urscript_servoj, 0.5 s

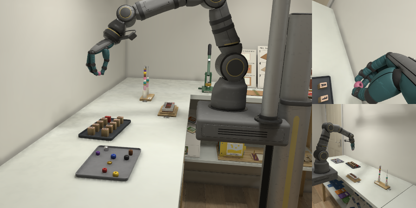R joints -11 12 4 99 21 36 -35, 517 169 1016, 0 0 -100, 81 58 0, 9, tips 13 28 104, 20 49 106, 5 50 105. Torso joints 517. Base. Camera 182 1262 1174, 12 -97 -23, -99 -13 3
servoj([-0.1917, 0.2159, 0.0611, 1.7298, 0.3718, 0.6204, -0.6162])
rq_move(227)
set_thumb([0.013, 0.028, 0.104])
set_index([0.020, 0.049, 0.106])
set_middle([0.005, 0.050, 0.105])
set_torso([0.517])
set_base([0.000, 0.000, 0.0000])

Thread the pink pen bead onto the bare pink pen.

servoj([0.0229, 0.3159, -0.0499, 1.5969, 0.4420, 0.6787, -0.6957])
rq_move(255)
set_thumb([0.014, 0.032, 0.103])
set_index([0.020, 0.047, 0.105])
set_middle([0.005, 0.049, 0.105])
